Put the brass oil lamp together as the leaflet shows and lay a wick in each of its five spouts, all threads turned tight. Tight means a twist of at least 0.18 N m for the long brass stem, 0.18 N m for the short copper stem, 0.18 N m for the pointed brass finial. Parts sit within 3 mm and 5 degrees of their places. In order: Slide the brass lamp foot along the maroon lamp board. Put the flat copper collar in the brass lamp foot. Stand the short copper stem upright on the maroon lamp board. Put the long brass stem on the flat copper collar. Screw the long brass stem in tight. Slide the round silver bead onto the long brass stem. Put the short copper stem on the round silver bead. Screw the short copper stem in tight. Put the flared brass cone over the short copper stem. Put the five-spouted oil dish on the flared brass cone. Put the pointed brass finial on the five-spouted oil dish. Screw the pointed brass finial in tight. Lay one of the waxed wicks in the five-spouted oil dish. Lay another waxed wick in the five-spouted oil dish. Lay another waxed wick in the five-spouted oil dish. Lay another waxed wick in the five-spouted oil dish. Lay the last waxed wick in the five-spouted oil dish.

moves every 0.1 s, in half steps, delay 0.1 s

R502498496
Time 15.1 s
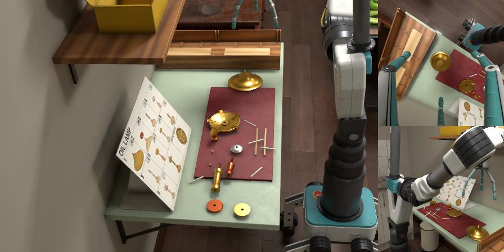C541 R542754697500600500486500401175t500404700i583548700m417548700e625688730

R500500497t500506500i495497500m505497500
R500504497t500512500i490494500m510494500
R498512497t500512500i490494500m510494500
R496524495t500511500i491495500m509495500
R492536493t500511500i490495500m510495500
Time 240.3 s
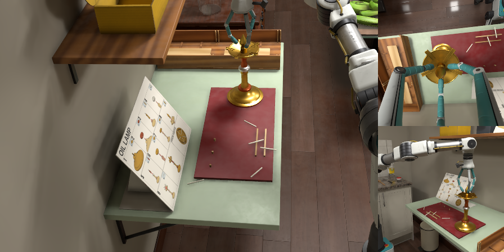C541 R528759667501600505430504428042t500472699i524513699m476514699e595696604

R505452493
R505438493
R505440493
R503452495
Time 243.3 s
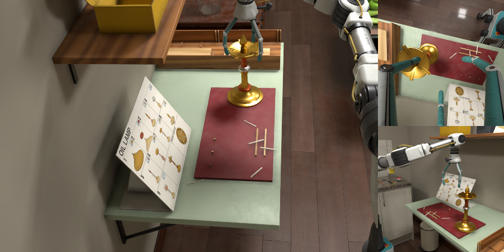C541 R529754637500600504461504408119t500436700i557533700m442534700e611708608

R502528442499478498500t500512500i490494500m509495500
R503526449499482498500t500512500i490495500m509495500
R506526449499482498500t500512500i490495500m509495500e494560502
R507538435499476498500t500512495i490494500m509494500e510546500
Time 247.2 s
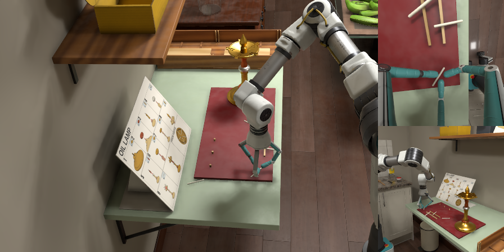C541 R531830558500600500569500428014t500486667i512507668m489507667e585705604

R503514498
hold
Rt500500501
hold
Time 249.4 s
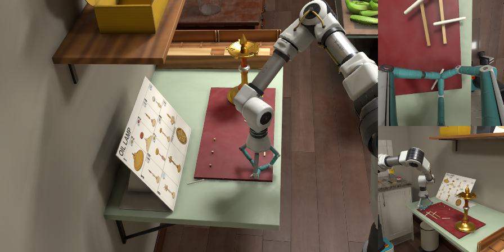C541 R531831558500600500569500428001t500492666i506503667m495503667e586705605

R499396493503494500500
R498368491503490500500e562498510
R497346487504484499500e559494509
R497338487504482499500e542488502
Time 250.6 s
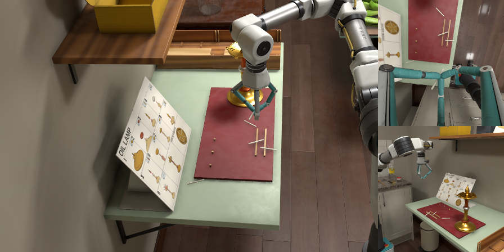C541 R528755558499600507586504450001t500492666i506503667m495503667e603687602

R497398618507476499500e535510505
R497426641508476497500e544492498
R498456652508478497500e551476490
R498474661508480497500e552460482
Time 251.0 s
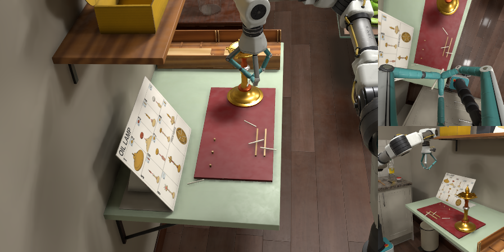C541 R527738579499600510593505463001t500492666i506503667m495503667e610686602

R498486665509482498500e542468485
R501492668509482498500
R501496668510482500500
R499498669509482498500
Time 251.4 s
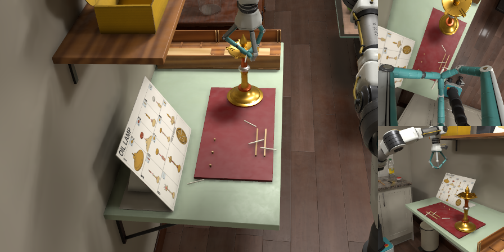C541 R527736608499599512597504474001t500492666i506503667m495503667e615683600

R498498668509482498500
R500496666509482498500
R500496666509482498500
R500498666510482500500
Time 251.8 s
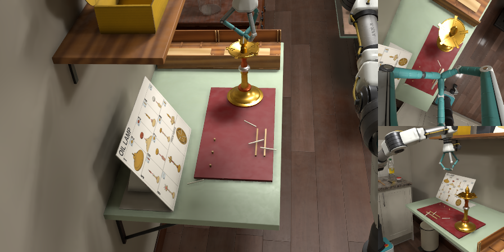C541 R527735638498599515599504485001t500492666i506503667m495503667e610683601

R500504666512482498500
R499512662512482498500
R500526648510482497500
R501542632510482497500
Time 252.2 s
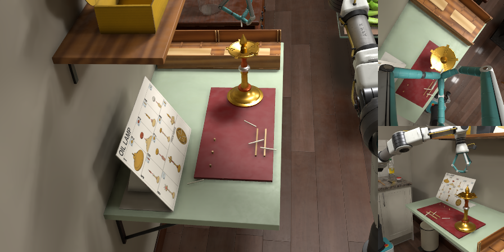C541 R526737667498598518600503496001t500492666i506503667m495503667e596684600

R500566605512480498500
R500602571512480498500e464554513
R503628536509482498500e506556521
R507630505507486499500
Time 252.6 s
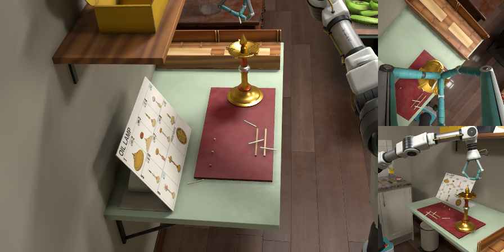C541 R526750685498598522600501508001t500492666i506503667m495503667e589691602

R504610486
R504578479
R505546481
hold
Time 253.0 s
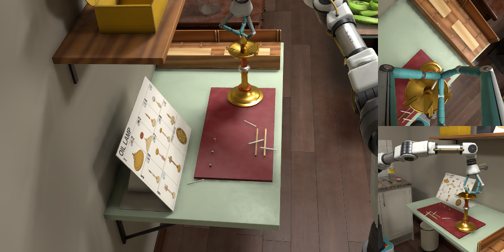C541 R526768684496597524599500513001t500492666i506503667m495503667e595696604

R505506491500500500500
hold
hold
hold
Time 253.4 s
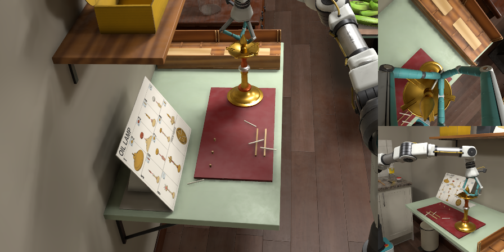C541 R526770684497597524599500513001t500492666i506503667m495503667e596697605

hold
R507498492500504500500
R508502491501506502500
R508506491500508503500
R507508492500508503500
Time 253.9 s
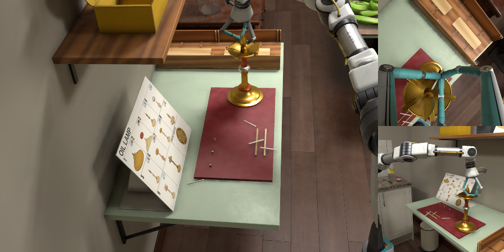C541 R526771683497597524599501511001t500492666i506503667m495503667e597697605

hold
hold
hold
hold
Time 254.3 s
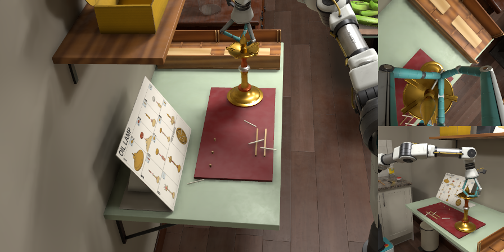C541 R526772683497597524600501508001t500492666i506503667m495503667e597697605

R506498495
hold
R509498493
hold
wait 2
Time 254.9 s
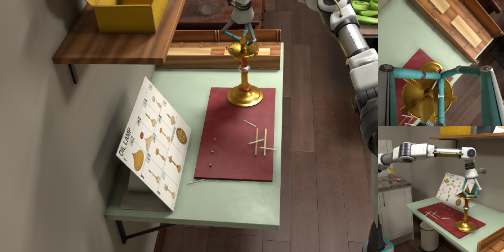C541 R527772683497597524600501508001t500492666i506503667m495503667e598697605

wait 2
Rt500500501i499500498m501499498
Rt500496501i503503499m496502499
Rt500495501i506504500m494503500
Rt500495501i506503501m493503501
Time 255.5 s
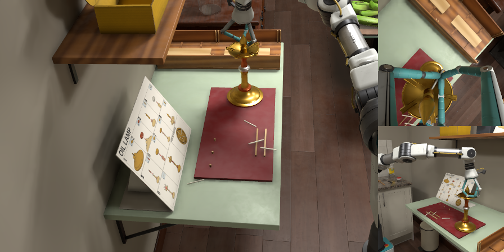C541 R527772683497597524600501508005t500490667i507504666m493504666e598697605

Rm496502501
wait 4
R505496493
hold
hold
R503484498
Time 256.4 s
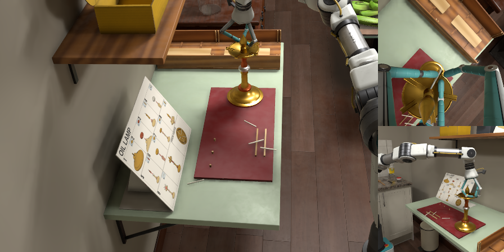C541 R527772683497597524600501508015t500486667i512507668m488507667e598697605

R506468501
R513444507500504500500
R527430509498508501500
R545432495497514502500t500501500
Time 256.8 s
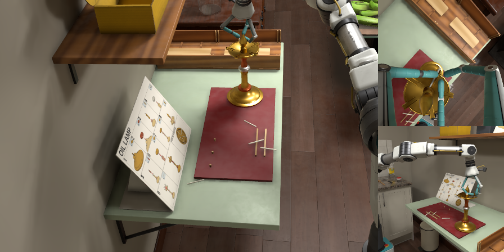C541 R528765685497597524600502506015t500486667i512507668m488507667e597695604

R559446478495518504500e549502504
R569458465495520504500e569504506
R573464460495522504500e572494501
R575464453495524504500e577472490
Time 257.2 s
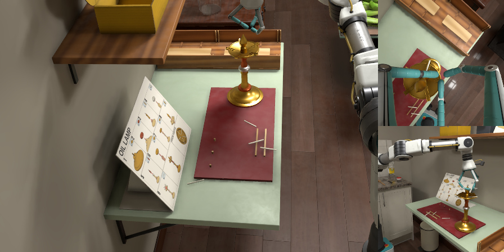C541 R539757681497598522600504495014t500487667i512507668m488507667e609694605

R579466445495528504500e579454480
R583470437494532505500e580450475
R578494412491542505500
R565522386488552504500
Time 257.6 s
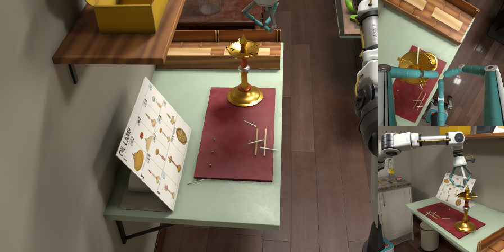C541 R552752670497598520597507476014t500487667i512507668m488507667e625684599

R539556369487556506500
R512578368488554504500
R486596373488550504500
R471602377490548503500
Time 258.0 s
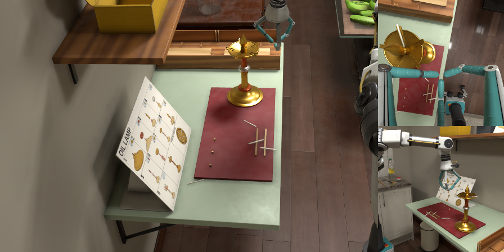C541 R556764648500599514584508446014t500487667i512507668m488507667e635680595

R462606382490544503500
R461606383490544503500
R459608384490542503500
R459608384491542505500
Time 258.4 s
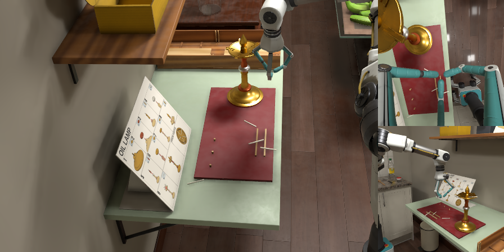C541 R549784628501600509566506425014t500487667i512507668m488507667e630682598

R459608384492542503500
R459606384492544503500
R460604386492544503500
R461604390491542505500e451586534
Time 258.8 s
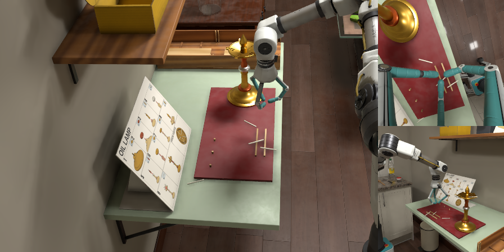C541 R541803608501600504545503411014t500487667i512507668m488507667e621690603

R468598408492534503500
R477590429494526502500
R486570457497516502500
R495550478
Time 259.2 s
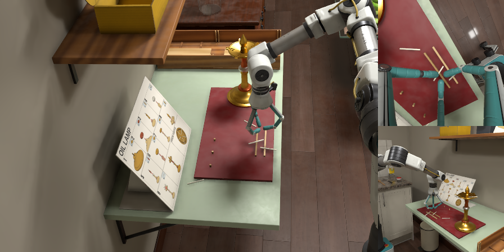C541 R536819594500600500528500404014t500487667i512507668m488507667e614705607

R501526492
R502510496
hold
hold
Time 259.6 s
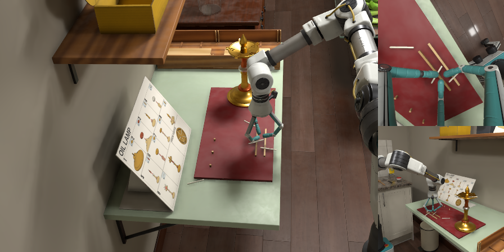C541 R536823594500600500527500404014t500487667i512507668m488507667e613708608

hold
hold
hold
R498496501
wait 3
R499506498
R499514498
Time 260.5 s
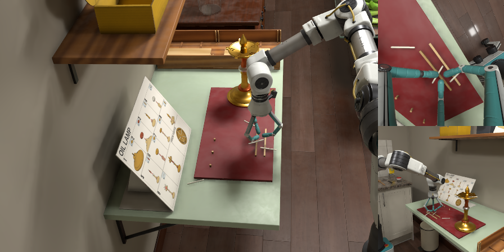C541 R535823594500600500527500404014t500487667i512507668m488507667e613708608

R497528500500498500500
R497534500
R499534498
R500526497
